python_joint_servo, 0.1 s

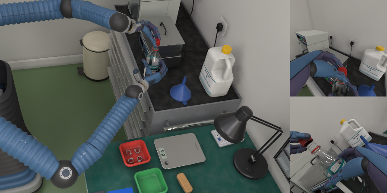R joints 67 40 -56 93 -131 13 -74, 923 -73 959, 23 97 0, 97 -23 0, 70, tips 15 -1 146, 23 83 142, 6 84 142, -11 86 138. L joints 94 12 -65 87 25 -101 126, 922 -80 1096, 62 -35 -71, -53 -85 -4, 36, tips 15 -18 145, 23 -68 143, 6 -69 143, -10 -63 138. Torso joints 236. Camera 411 -1234 2100, 27 61 -74, 95 -28 12
right.servo_j([1.161, 0.692, -0.981, 1.625, -2.283, 0.220, -1.290])
right.gripper.move(0.070)
right.move_thumb(0.015, -0.001, 0.146)
right.move_index(0.023, 0.083, 0.142)
right.move_middle(0.006, 0.084, 0.142)
right.move_ring(-0.011, 0.086, 0.138)
left.servo_j([1.648, 0.216, -1.135, 1.518, 0.434, -1.766, 2.199])
left.gripper.move(0.036)
left.move_thumb(0.015, -0.018, 0.145)
left.move_index(0.023, -0.068, 0.143)
left.move_middle(0.006, -0.069, 0.143)
left.move_ring(-0.010, -0.063, 0.138)
torso.move(0.236)

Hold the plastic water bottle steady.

right.gripper.move(0.056)
right.move_thumb(0.015, 0.028, 0.147)
right.move_index(0.022, 0.061, 0.138)
right.move_middle(0.006, 0.073, 0.140)
right.move_ring(-0.011, 0.079, 0.137)
left.servo_j([1.648, 0.221, -1.147, 1.523, 0.439, -1.761, 2.210])
left.gripper.move(0.021)
left.move_thumb(0.015, -0.021, 0.145)
left.move_index(0.022, -0.065, 0.141)
left.move_middle(0.006, -0.066, 0.141)
